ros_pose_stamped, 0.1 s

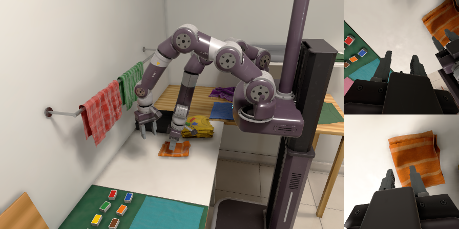R 438 74 830, 26 -5 -97, 6 -100 7, 35. L 511 197 969, 0 -1 -100, -69 -72 1, 43. Base. Camera 128 1053 1565, 26 -84 -48, -96 -27 -5
right_pose: {position: {x: 0.4384, y: 0.0737, z: 0.8299}, orientation: {x: 0.991, y: 0.036, z: 0.128, w: 0.030}}
right_gripper: {position: 0.0349}
left_pose: {position: {x: 0.5108, y: 0.1969, z: 0.9688}, orientation: {x: 0.927, y: -0.374, z: 0.000, w: 0.004}}
left_gripper: {position: 0.0427}
base: {forward: 0.0000, left: 0.0000, turn_left: 0.000}

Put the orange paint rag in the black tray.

right_pose: {position: {x: 0.4431, y: 0.0772, z: 0.8273}, orientation: {x: 0.991, y: 0.036, z: 0.129, w: 0.030}}
left_pose: {position: {x: 0.5100, y: 0.2097, z: 0.9708}, orientation: {x: 0.924, y: -0.382, z: -0.001, w: 0.003}}
